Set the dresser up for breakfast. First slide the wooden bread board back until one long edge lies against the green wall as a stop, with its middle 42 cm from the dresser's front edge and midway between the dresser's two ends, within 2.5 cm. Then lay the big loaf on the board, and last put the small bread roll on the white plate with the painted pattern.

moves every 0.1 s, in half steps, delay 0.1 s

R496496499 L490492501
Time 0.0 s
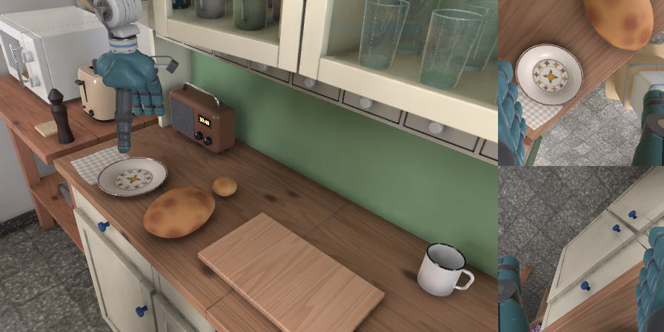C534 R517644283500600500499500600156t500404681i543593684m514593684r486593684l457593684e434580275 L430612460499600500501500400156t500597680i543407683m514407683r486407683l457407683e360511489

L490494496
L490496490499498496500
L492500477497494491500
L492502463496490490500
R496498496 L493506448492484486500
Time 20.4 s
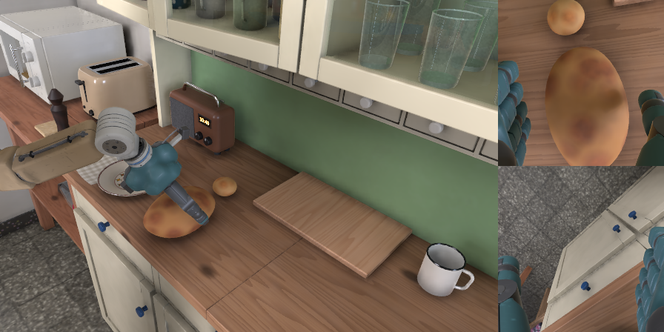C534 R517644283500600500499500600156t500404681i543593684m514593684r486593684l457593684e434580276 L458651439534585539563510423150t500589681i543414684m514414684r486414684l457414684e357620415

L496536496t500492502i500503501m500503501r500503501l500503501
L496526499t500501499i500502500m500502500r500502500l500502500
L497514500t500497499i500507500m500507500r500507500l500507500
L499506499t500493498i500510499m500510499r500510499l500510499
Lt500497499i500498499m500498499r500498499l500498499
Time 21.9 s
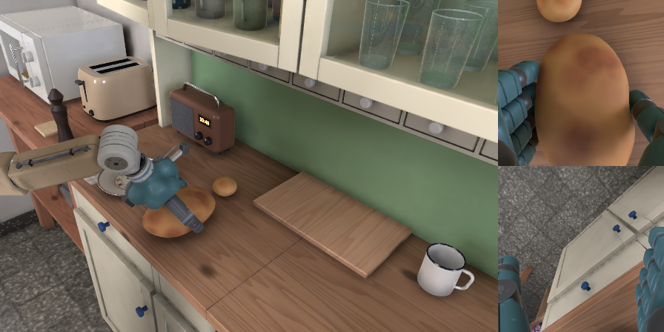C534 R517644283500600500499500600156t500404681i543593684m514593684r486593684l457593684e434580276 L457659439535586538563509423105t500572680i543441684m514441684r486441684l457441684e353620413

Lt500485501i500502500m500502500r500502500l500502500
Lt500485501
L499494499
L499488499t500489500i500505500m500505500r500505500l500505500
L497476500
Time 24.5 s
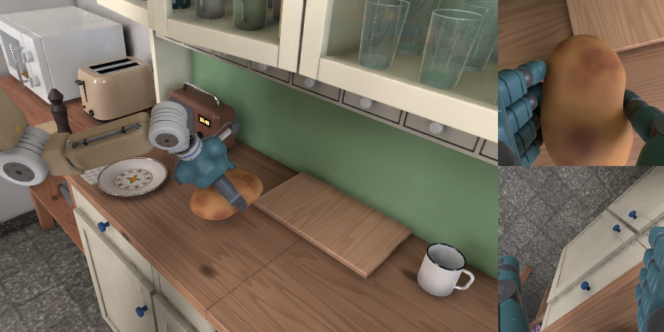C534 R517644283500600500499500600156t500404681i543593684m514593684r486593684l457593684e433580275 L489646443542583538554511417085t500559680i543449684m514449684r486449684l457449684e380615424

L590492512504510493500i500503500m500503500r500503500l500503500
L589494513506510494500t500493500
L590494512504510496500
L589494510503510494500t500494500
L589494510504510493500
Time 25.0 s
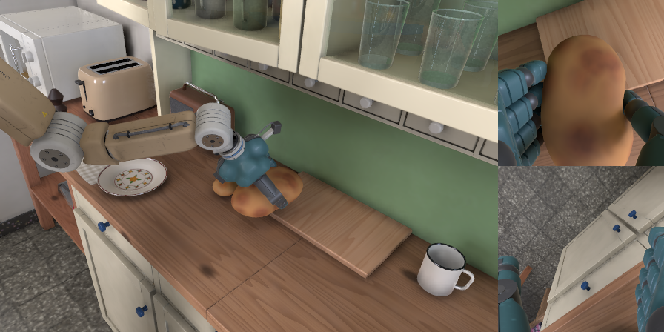C534 R517644283500600500499500600156t500404681i543593684m514593684r486593684l457593684e433581275 L515647447548580537547512413084t500559680i543449684m514449684r486449684l457449684e398607426

L586494510504510493500t500495500i500502500m500502500r500502500l500502500
L586494510503510494500
L578498510503508494500t500496500
L566502508504508496500
L548506506504506496500
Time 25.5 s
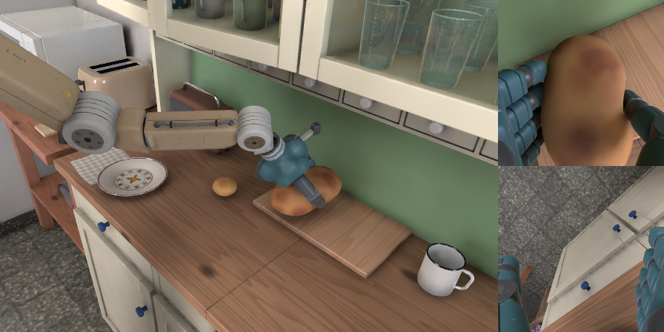C534 R517644283500600500499500600156t500404681i543593684m514593684r486593684l457593684e433581275 L539649451554577535540513409084t500559680i543449684m514449684r486449684l457449684e417594425

L531508503501504496500
L514514500
L503512497
L494508497
L492504497
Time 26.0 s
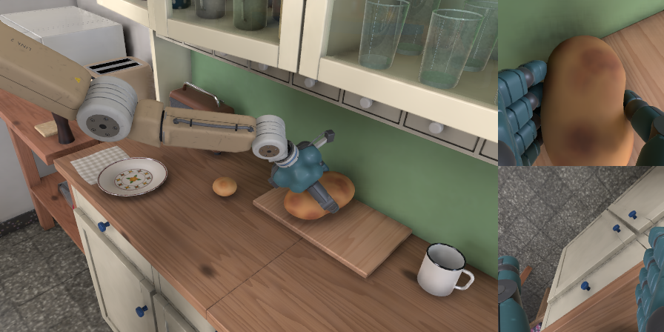C534 R517644283500600500499500600156t500404681i543593684m514593684r486593684l457593684e433581275 L547653452556576534538514409084t500559680i543449684m514449684r486449684l457449684e427584422

L492504497t500497500i500501500m500500499r500501500l500501500
Lt500503500i500493500m500493500r500493500l500493500
L490498496t500509500i500486500m500486500r500486500l500486500
Lt500511500i500486500m500486500r500486500l500486500
Lt500510500i500490500m500488500r500488500
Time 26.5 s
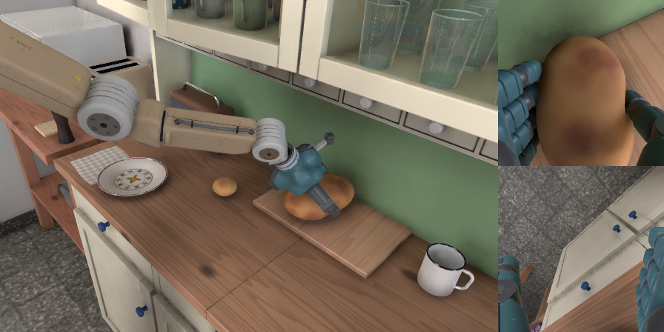C534 R517644283500600500499500600156t500404681i543593684m514593684r486593684l457593684e433581275 L547655452556576534538513409099t500564680i543439684m514439684r486439684l457439684e428583421

Lt500508500r500494500
Lm500498500r500498500l500498500
hold
Lt500499500
hold
Lt500498500
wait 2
L492490497t500506500i500493500m500493500r500493500l500493500
L492488497t500514500i500488500m500488500r500488500l500488500
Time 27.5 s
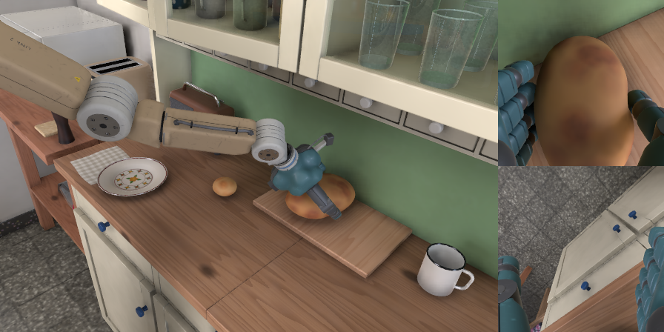C534 R517644283500600500499500600156t500404681i543593684m514593684r486593684l457593684e433581275 L546655452556576534538513409114t500572680i543432684m514432684r486432684l457432684e428584421

L490484499t500514500i500488500m500488500r500488500l500488500
L489478497t500512500i500489500m500489500r500489500l500489500
L486472494501502499500
L484462493503502497500t500503500
L479452490503500497500
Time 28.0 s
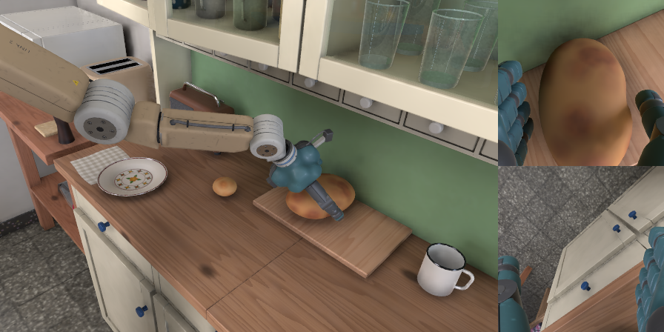C534 R517644283500600500499500600156t500404681i543593684m514593684r486593684l457593684e433581275 L545651451556575534538514408144t500587681i543417684m514417684r486417684l457417684e425587423

L476444487501500496500
L468444490503500494500
L458446497t500498500i500502500m500502500r500502500l500502500
L443456505503502500500t500492500i500507500m500507500r500507500l500507500
L433466515503504503500t500488500i500511500m500511500r500511500l500511500
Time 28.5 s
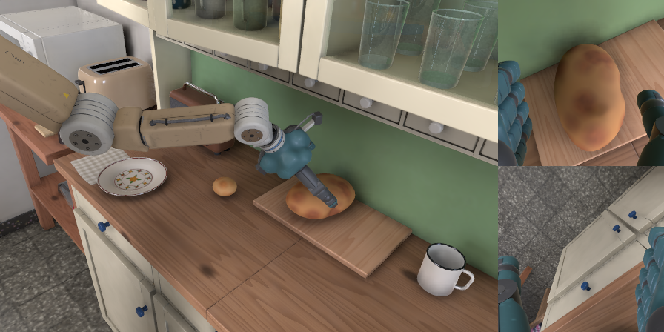C534 R517644283500600500499500600156t500404681i543593684m514593684r486593684l457593684e433581275 L538638449559572536538514409146t500587681i543416684m514416684r486416684l457416684e415596426

L422482526500504506500t500489499i500510499m500510499r500510499l500510499
L413492535500506508500t500489499i500510499m500510499r500510499l500510499
L409504539500506508500t500489500i500511500m500511500r500511500l500511500
L409510539500506511500t500488500i500512500m500512500r500512500l500512500
L411516538500506511500t500498500i500501500m500501500r500501500l500501500
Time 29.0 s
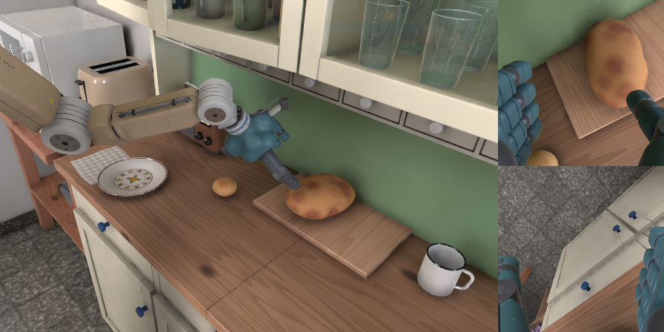C534 R517644283500600500499500600156t500404681i543593684m514593684r486593684l457593684e433580275 L517634457557575534533517407115t500572680i543432683m514432683r486432683l457432683e397603438

L413520538500506511500t500494500i500502500m500502500r500502500l500502500
L418524536499506513500t500496500i500504500m500504500r500504500l500504500
L423524533499508513500t500495500i500505500m500505500r500505500l500505500
L433522526500506511500t500497500i500501500m500501500r500501500l500501500
L448516521500504508500t500492500i500502500m500502500r500502500l500502500
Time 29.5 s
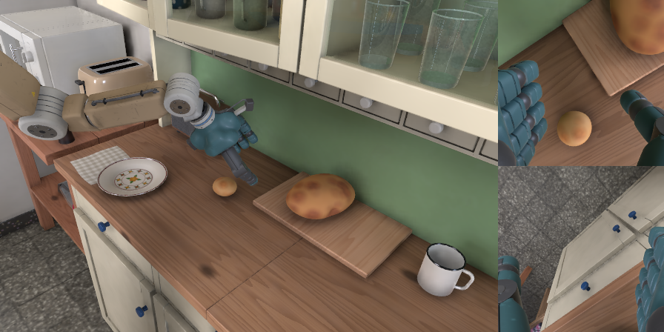C534 R517644283500600500499500600156t500404681i543593684m514593684r486593684l457593684e433580275 L495641467551581530525519405100t500565680i543439684m514439684r486439684l457439684e379602452

L463508514500502506500t500499500i500501500m500501500r500501500l500501500
L474504508500502506500t500495500i500503500m500503500r500503500l500503500
L487500504t500501500i500501500m500501500r500501500l500501500
hold
hold
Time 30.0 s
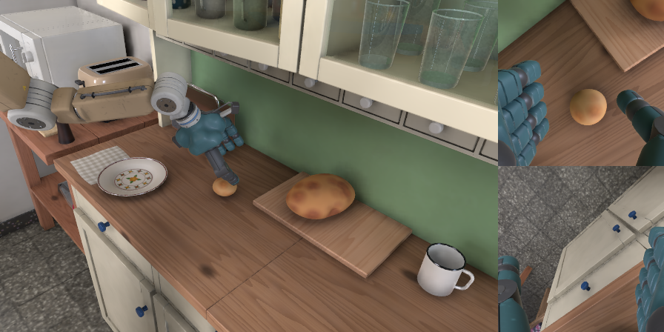C534 R517644283500600500499500600156t500404681i543593684m514593684r486593684l457593684e433580275 L486644470547583529521521405094t500561680i543441684m514441684r486441684l457441684e372600457

hold
L499502499t500497500i500503500m500503500r500503500l500503500
L497512500t500499500i500501500m500501500r500501500l500501500
L497524503t500496500i500502500m500502500r500502500l500502500
L497532503i500504500m500504500r500504500l500504500
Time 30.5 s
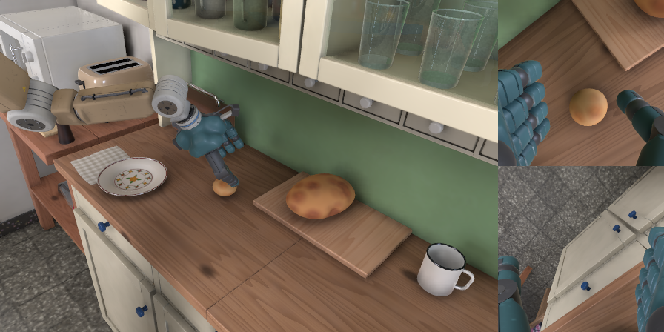C534 R517644283500600500499500600156t500404681i543593684m514593684r486593684l457593684e433580275 L486647471547583528521521404093t500561680i543442684m514442684r486442684l457442684e372601456

L497540503i500501500m500501500r500501500l500501500
L499542501i500502500m500502500r500502500l500502500
L497534500t500498500
L499524499t500495500i500502500m500502500r500502500l500502500
L497514497i500505500m500505500r500505500l500505500
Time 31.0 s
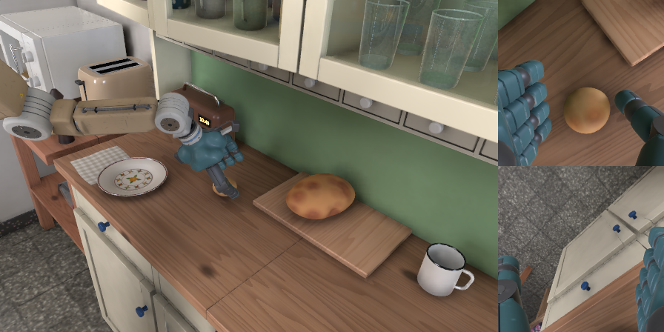C534 R517644283500600500499500600156t500404681i543593684m514593684r486593684l457593684e433580275 L486658472547583529521521405087t500558680i543445684m514445684r486445684l457445684e371604452

L497506497t500495500
Lt500495500i500505500m500505500r500505500l500505500
Lt500499500i500501500m500501500r500501500l500501500
Lt500496500i500502500m500502500r500502500l500502500
Lt500498500i500502500m500502500r500502500l500502500
Lt500492500i500508500m500508500r500508500l500508500
Lt500488500i500512500m500512500r500512500l500512500
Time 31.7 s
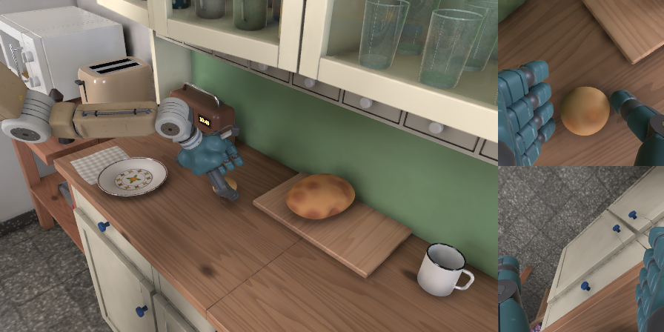C534 R517644283500600500499500600156t500404681i543593684m514593684r486593684l457593684e433580275 L486660472547583529521521405075t500551680i543451684m514451684r486451684l457451684e371605451

Lt500498500i500501500m500501500r500501500l500501500
Lt500496500i500501500m500501500r500501500l500501500
Li500503500m500503500r500503500l500503500
Lt500495500i500505500m500505500r500505500l500505500
Lt500495500i500505500m500505500r500505500l500505500
Lt500498500i500501500m500501500r500501500l500501500
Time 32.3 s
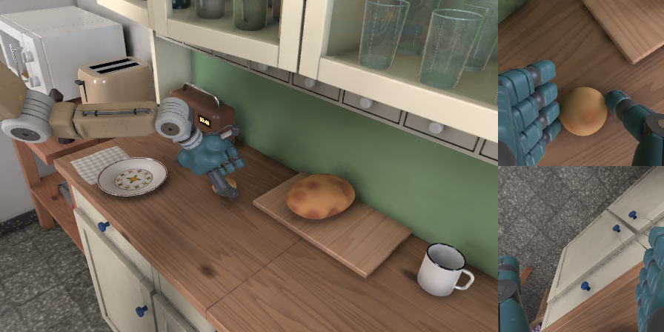C534 R517644283500600500499500600156t500404681i543593684m514593684r486593684l457593684e433580275 L486660472547583529521521405059t500544681i543460684m514460684r486460684l457460684e371605451

Lt500495499i500502499m500502499r500502499l500502499
Lt500492498i500504499m500504499r500504499l500504499
hold
L499490499t500493499i500503500m500503500r500503500l500503500
L499484499i500503500m500503500r500503500l500503500
L499472499t500498500
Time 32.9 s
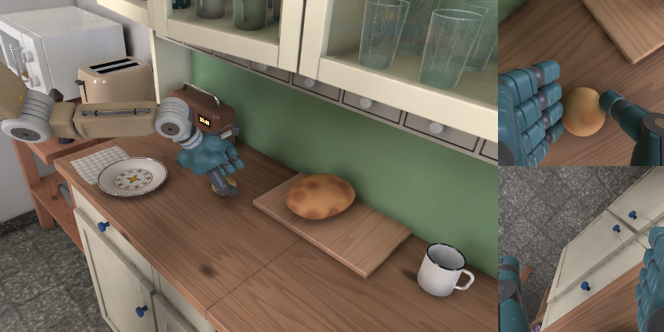C534 R517644283500600500499500600156t500404681i543593684m514593684r486593684l457593684e433580275 L486659472547583529521521405047t500537679i543464683m514464683r486464683l457464683e371605451

L499464499
L497460497
L497462497t500500501
L499470499t500501500
L499478499
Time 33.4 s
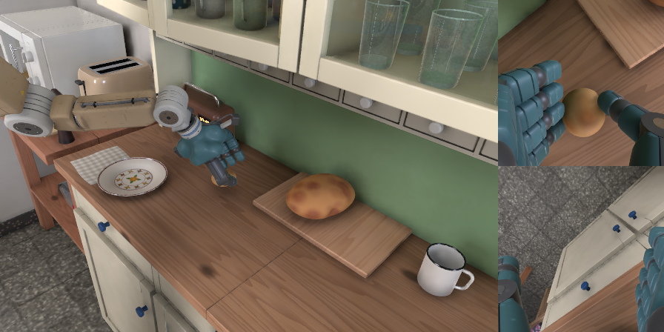C534 R517644283500600500499500600156t500404681i543593684m514593684r486593684l457593684e433580275 L486652472547583529521521405044t500536680i543466683m514466683r486466683l457466683e371602455

Lt500501500
hold
hold
L487496499500498500500
L473494501
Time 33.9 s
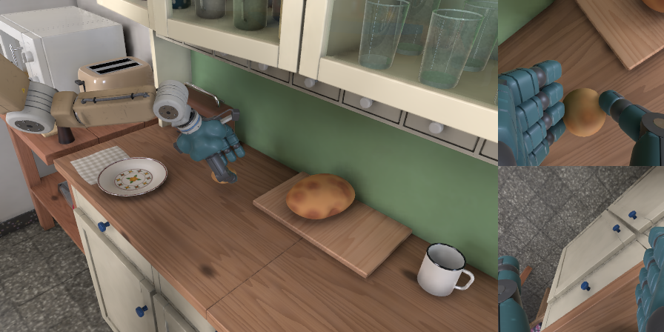C534 R517644283500600500499500600156t500404681i543593684m514593684r486593684l457593684e433580275 L486649472547583529522521405045t500537680i543466683m514466683r486466683l457466683e371602456

L455494505500498500500
L439494509500496500500
L419494512500494500500t500503500i500497500m500497500r500497500l500497500
L404492514500492500500
L415494511500494500500
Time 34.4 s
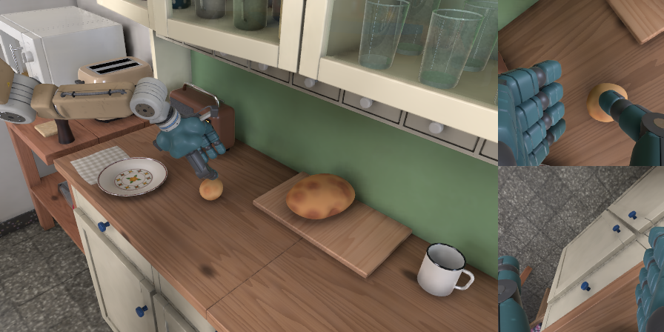C534 R517644283500600500499500600156t500404681i543593684m514593684r486593684l457593684e433580275 L470649474546583531526521406047t500538680i543465683m514465683r486465683l457465683e359599461

L458496505
hold
hold
L497496497500500500500
hold
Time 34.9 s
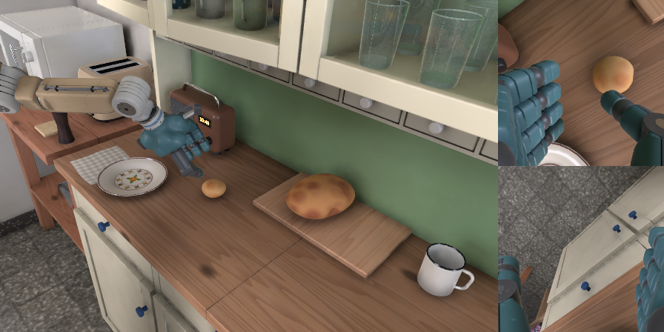C534 R517644283500600500499500600156t500404681i543593684m514593684r486593684l457593684e434580275 L462648476545583531527520406050t500539680i543463683m514463683r486463683l457463683e349594465

hold
hold
L506496497t500504500i500496500m500496500r500496500l500496500
L516494493500502500500t500510500i500490500m500490500r500490500l500490500
L524492487t500515500i500485500m500485500r500485500l500485500
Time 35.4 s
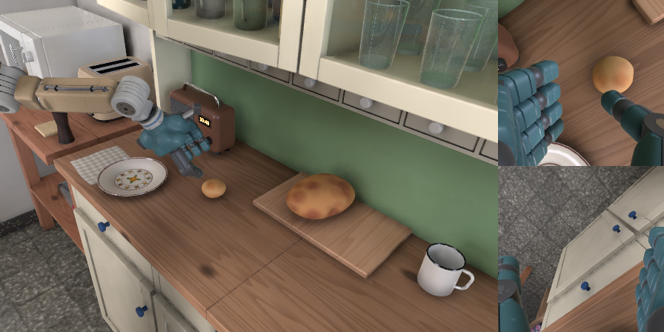C534 R517644283500600500499500600156t500404681i543593684m514593684r486593684l457593684e434580275 L462648475546583531527520406054t500541680i543462683m514462683r486462683l457462683e349594465

L533490485500504500500t500518500i500483500m500483500r500483500l500483500
L541490482t500516500i500486500m500486500r500486500l500486500
L545492480500504500500
L541494482500504500500t500507500
L533496485500504500500
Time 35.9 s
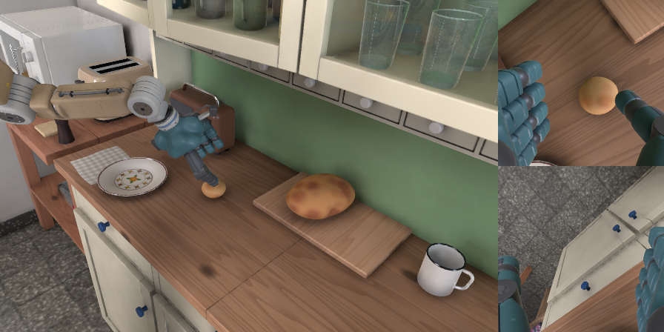C534 R517644283500600500499500600156t500404681i543593684m514593684r486593684l457593684e434580275 L473647471546584529524520405092t500560680i543442683m514442683r486442683l457442683e359599461

L523496489
L514496492501502499500
hold
hold
hold
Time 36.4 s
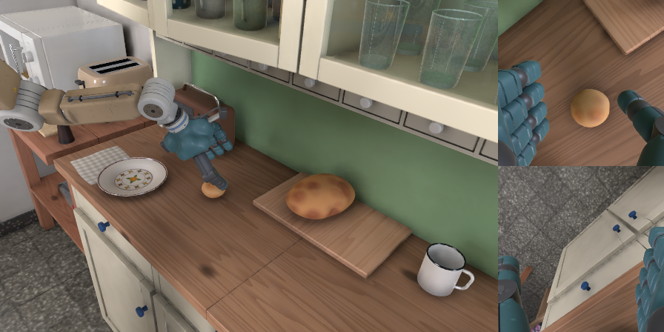C534 R517644283500600500499500600156t500404681i543593684m514593684r486593684l457593684e433580275 L478647469547583529522521405095t500562680i543441683m514441683r486441683l457441683e364601457

L499502499t500499500i500501500m500501500r500501500l500501500
L499510499t500496500i500502500m500502500r500502500l500502500
L497520500t500497500i500503500m500503500r500503500l500503500
L496528499i500501500m500501500r500501500l500501500
L496534499t500495500i500502500m500502500r500502500l500502500
L496536499t500499500i500501500m500501500r500501500l500501500
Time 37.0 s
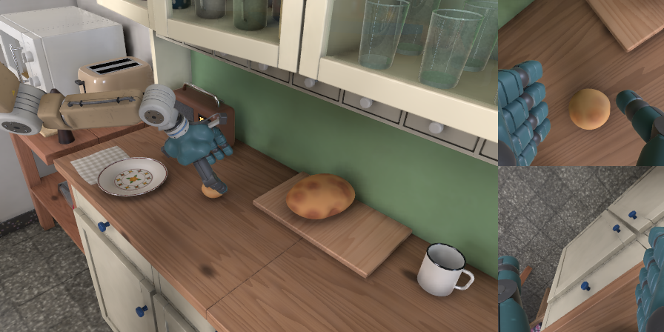C534 R517644283500600500499500600156t500404681i543593684m514593684r486593684l457593684e433580275 L478652469547583529522521405091t500560680i543443683m514443683r486443683l457443683e364603455

L496530499t500496500i500502500m500502500r500502500l500502500
L497520497i500503500m500503500r500503500l500503500
L499512499t500495500i500505500m500505500r500505500l500505500
L499504499t500495500i500505500m500505500r500505500l500505500
Lt500495500i500505500m500505500r500505500l500505500
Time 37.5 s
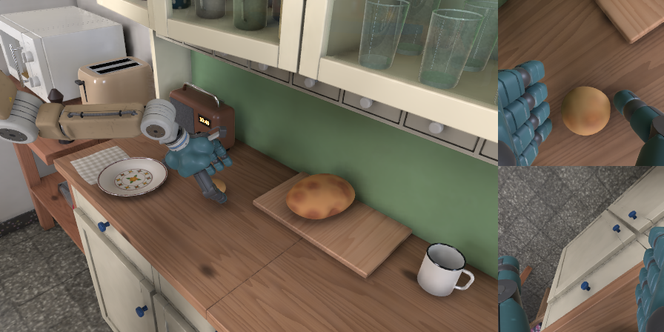C534 R517644283500600500499500600156t500404681i543593684m514593684r486593684l457593684e433580275 L478660470547583529522521405084t500556680i543446683m514446683r486446683l457446683e363606451

Lt500499500i500501500m500501500r500501500l500501500
Lt500496500i500501500m500501500r500501500l500501500
Lt500498500i500502500m500502500r500502500l500502500
Lt500492500i500508500m500508500r500508500l500508500
Lt500488500i500512500m500512500r500512500l500512500
Lt500488500i500512500m500512500r500512500l500512500
Lt500488500i500512500m500512500r500512500l500512500
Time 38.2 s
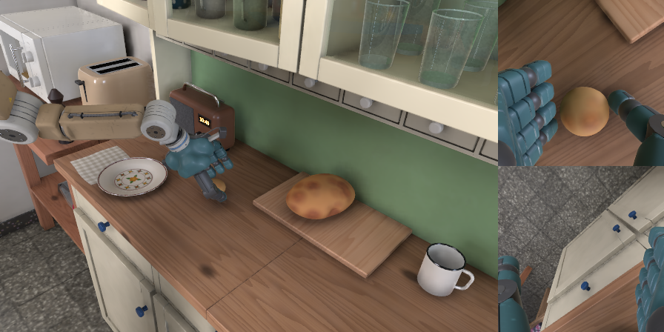C534 R517644283500600500499500600156t500404681i543593684m514593684r486593684l457593684e433580275 L478661469547583529522521405066t500548680i543456683m514456683r486456683l457456683e363606451

Lt500498500i500501500m500501500r500501500l500501500
Lt500495499i500501500m500501500r500501500l500501500
Lt500492499i500503500m500503500r500503500l500503500
hold
Lt500493499
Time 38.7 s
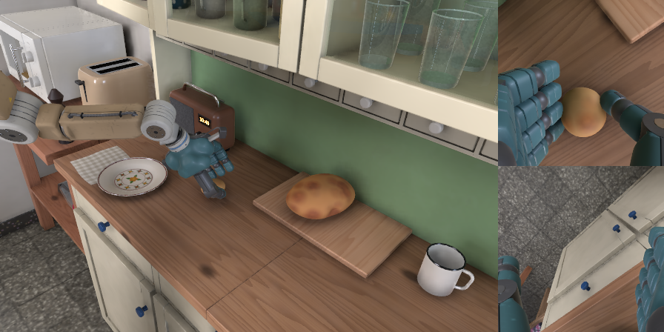C534 R517644283500600500499500600156t500404681i543593684m514593684r486593684l457593684e433580275 L478661470547583529522521405047t500537680i543465683m514465683r486465683l457465683e363606451

L497492497t500494498i500503499m500503499r500503499l500503499
L497484497t500494499i500504499m500504499r500504499l500504499
L499472499
L497464500
L497460500i500502500m500502500r500502500l500502500
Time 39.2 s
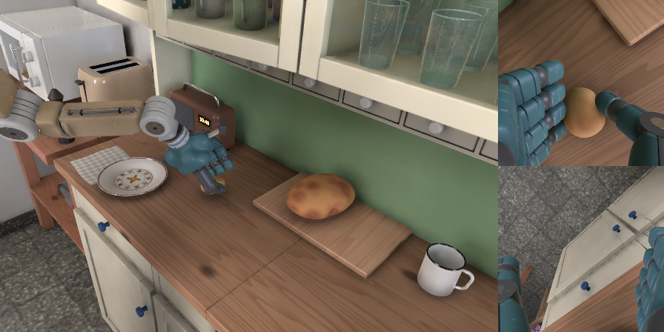C534 R517644283500600500499500600156t500404681i543593684m514593684r486593684l457593684e433580275 L478657469547583529522521405037t500532679i543469683m514469683r486469683l457469683e363605452

L497462497t500498500
L499470499t500500501
L499480499
Lt500501500
hold
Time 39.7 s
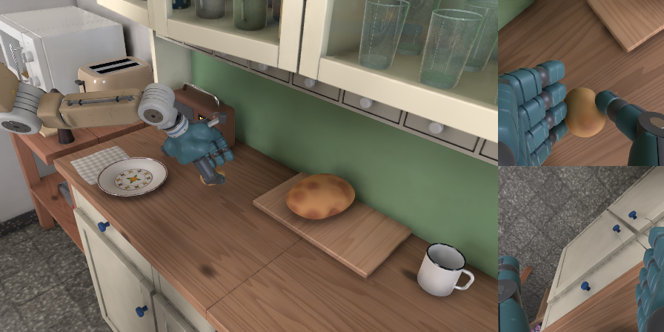C534 R517644283500600500499500600156t500404681i543593684m514593684r486593684l457593684e433580275 L478650470547583529522521405037t500532680i543470683m514470683r486470683l457470683e364603456

hold
L492494500t500498499
L482494501t500495499i500502500m500502500r500502500l500502500
L470494504500498500500t500494499
L462496507500496500500i500502500m500502500r500502500l500502500
L450496510500496500500i500502500m500502500r500502500l500502500
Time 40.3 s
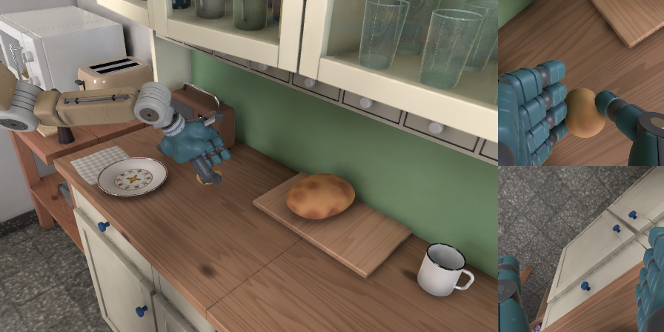C534 R517644283500600500499500600156t500404681i543593684m514593684r486593684l457593684e433580275 L475650470547583529522521405035t500531679i543471683m514471683r486471683l457471683e361601458

L441494511500496500500t500498500
L431494512500494500500t500499500
L422496515500494500500t500500501
L421496516500494500500
L421496516500494500500t500501500
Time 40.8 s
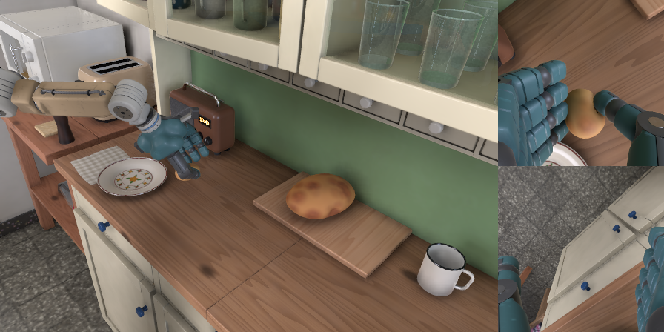C534 R517644283500600500499500600156t500404681i543593684m514593684r486593684l457593684e434580275 L458650474546583531527521406032t500530680i543472683m514472683r486472683l457472683e345595465

L422498515500494500500
L422498515500494500500
L422500515500494500500
L424502516499494501500
L431504515i500500501m500500501r500500501l500500501
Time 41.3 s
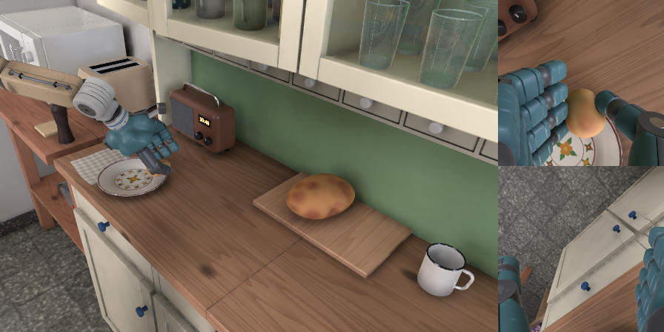C534 R517644283500600500499500600156t500404681i543593684m514593684r486593684l457593684e434580275 L437650478544583534533520408034t500532680i543472683m514472683r486472683l457472683e328580473

L436508512501496501500
L448512510501496501500
L459514507500496500500
L472516505
L480516503t500499500i500501499m500501499r500501499l500501499
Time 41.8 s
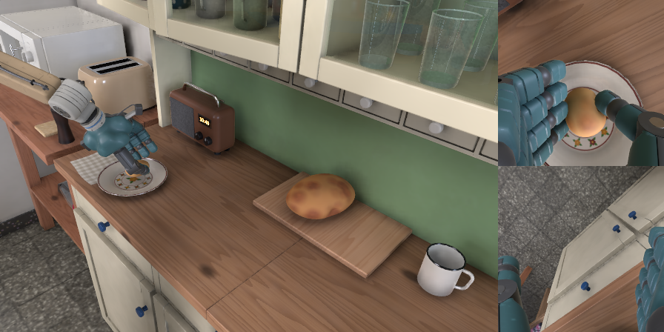C534 R517644283500600500499500600156t500404681i543593684m514593684r486593684l457593684e434579275 L422653482542584535536520409035t500532680i543471684m514471684r486471684l457471684e318569475

L489514500
L496512499
L500508497
L499502499
Lt500502500i500497500m500497500r500497500l500497500
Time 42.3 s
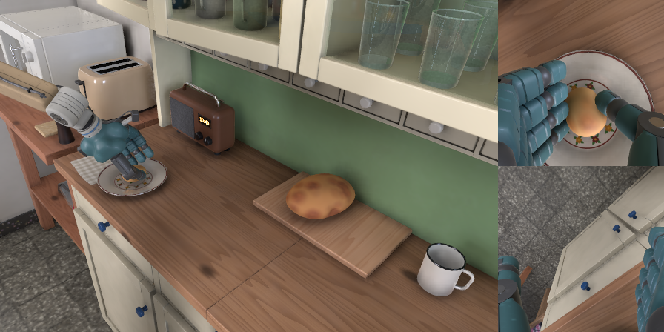C534 R517644283500600500499500600156t500404681i543593684m514593684r486593684l457593684e434579276 L420658483542584535536520409034t500532680i543472683m514472683r486472683l457472683e315573471

Lt500507500i500492500m500492500r500492500l500492500
L499498499t500511500i500489500m500489500r500489500l500489500
Lt500510500i500491500m500491500r500490500l500491500
Lr500494500
hold
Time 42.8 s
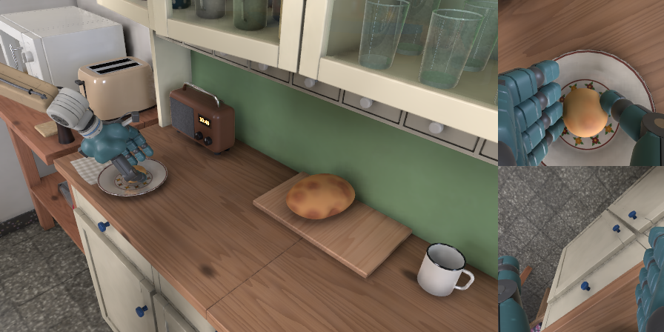C534 R517644283500600500499500600156t500404681i543593684m514593684r486593684l457593684e434579276 L420659483542584535536520409052t500540680i543462683m514462683r486462683l457462683e315574471

Lr500499500
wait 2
L497492497t500506500i500494500m500494500r500494500l500494500
L497488497t500511500i500489500m500489500r500489500l500489500
L496484499t500512500i500488500m500488500r500488500l500488500
L494480497t500502500i500499500m500499500r500499500l500499500
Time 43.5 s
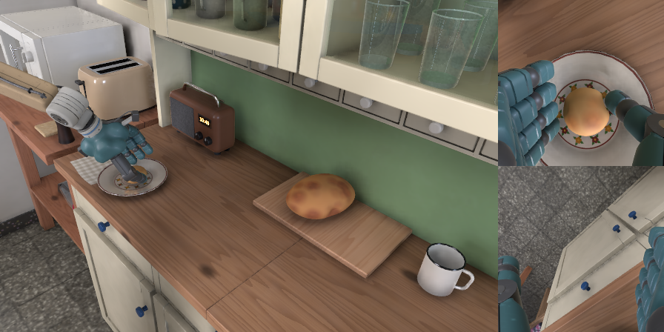C534 R517644283500600500499500600156t500404681i543593684m514593684r486593684l457593684e434579276 L420658483542584535536520409066t500547680i543455683m514455683r486455683l457455683e315573471

L489470491501500499500t500504500i500498500m500498500r500498500l500498500
L482462484t500508500i500493500m500493500r500493500l500493500
L470454479503500497500t500514500i500486500m500486500r500486500l500486500
L463450474504500496500t500518500i500483500m500483500r500483500l500483500
L456448470504500493500t500519500i500483500m500483500r500483500l500483500
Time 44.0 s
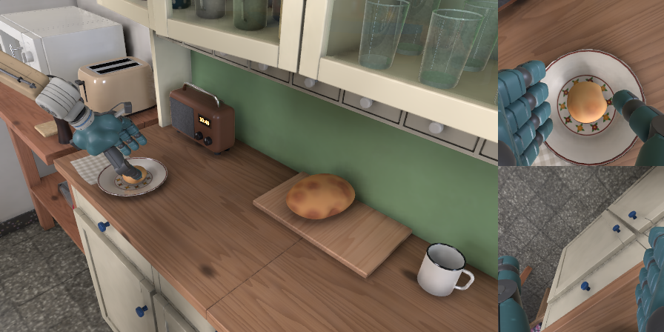C534 R517644283500600500499500600156t500404681i543593684m514593684r486593684l457593684e434579276 L416650480543583536536521409087t500557680i543444684m514444684r486444684l457444684e314561476

L452450466504500493500
L456456467504500496500
L466462474504500496500
L476472481
L483482489501500499500
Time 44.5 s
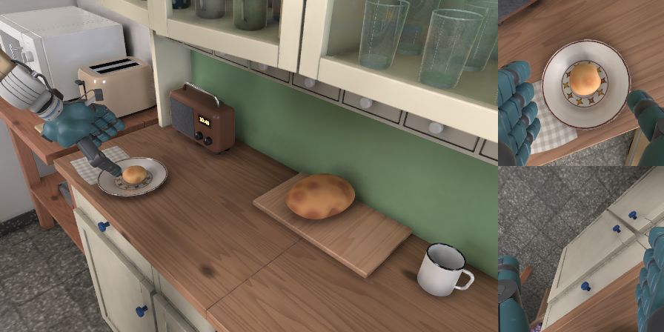C534 R517644283500600500499500600156t500404681i543593684m514593684r486593684l457593684e434579276 L405638472547579539538522410121t500575680i543428684m514428684r486428684l457428684e311544480

hold
L496494499
hold
hold
hold
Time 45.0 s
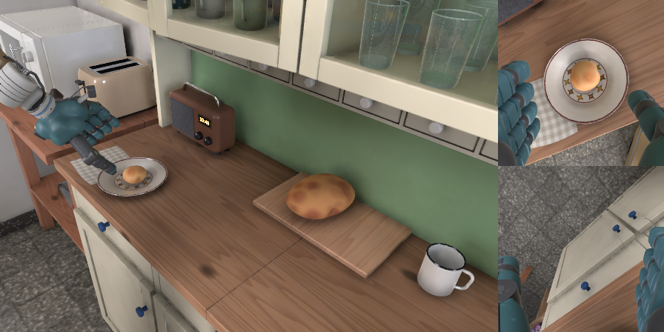C534 R517644284500600500499500600156t500404681i543593684m514593684r486593684l457593684e434579276 L404636471547579539538522410122t500575680i543428684m514428684r486428684l457428684e312540481

hold
hold
hold
hold
hold
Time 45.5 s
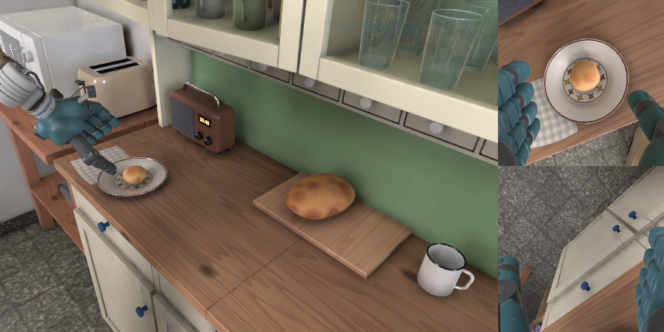C534 R517644283500600500499500600156t500404681i543593684m514593684r486593684l457593684e434579276 L404636471547579539538522410122t500575680i543428684m514428684r486428684l457428684e312540481

hold
hold
hold
hold
hold
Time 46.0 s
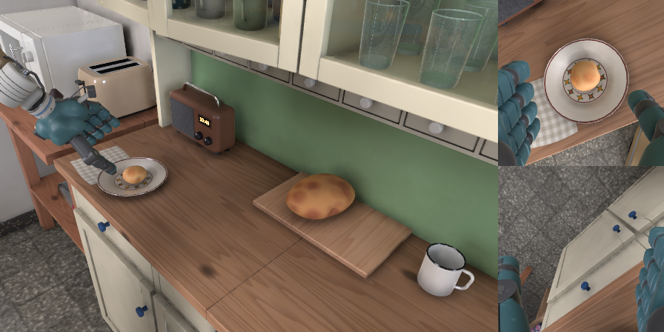C534 R517644283500600500499500600156t500404681i543593684m514593684r486593684l457593684e434579276 L404636471547579539538522410122t500575680i543428684m514428684r486428684l457428684e312540481

done
